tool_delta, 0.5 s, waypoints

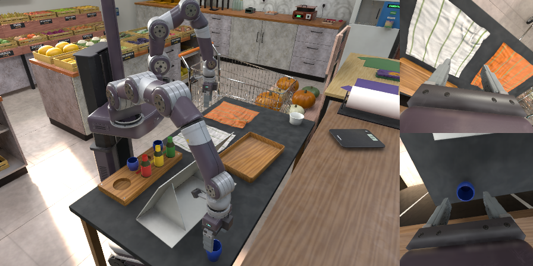R 65 731 533, 0 100 0, 55 0 83, 76. L 57 648 1339, -1 100 0, 22 1 97, 71. Base. Camera 836, 1 54 84, 100 -2 0

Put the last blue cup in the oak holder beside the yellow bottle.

R502497558 L500500500 B500500500
